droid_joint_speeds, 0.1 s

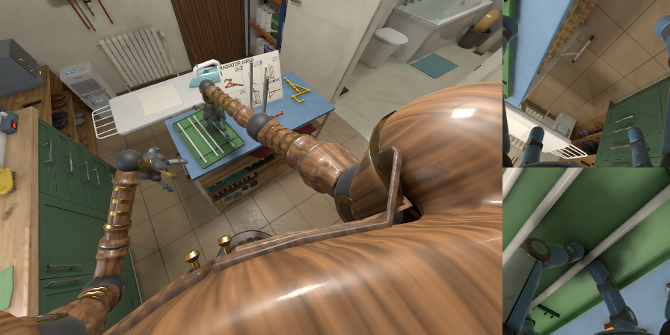R joints 3 55 -36 36 28 -85 95, 869 -140 22, 0 -1 -100, 21 -98 1, 16, tips 0 -18 179, 144 0 159, 0 18 179, -140 0 163. L joints 69 29 -88 119 23 -95 29, 640 211 100, 38 -7 -92, -92 2 -38, 195, tips 0 110 179, 110 0 179, 0 -110 179, -110 0 179. Torso joints 489. Base. Camera 97 -26 855, 43 -20 -88, -42 -91 0

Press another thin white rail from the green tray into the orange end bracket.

[-0.02, 0.03, 0.01, -0.09, 0.01, 0.04, -0.03, 0.93, 0.000, 0.022, -0.001, 0.000, 0.000, 0.000, -0.008, -0.031, 0.005, 0.000, 0.000, 0.000, 0.00, 0.00, 0.00, 0.00, 0.00, 0.00, 0.00, 0.00, 0.000, 0.000, 0.000, 0.000, 0.000, 0.000, 0.000, 0.000, 0.000, 0.000, 0.000, 0.000, 0.000, 0.000, 0.000, 0.00]
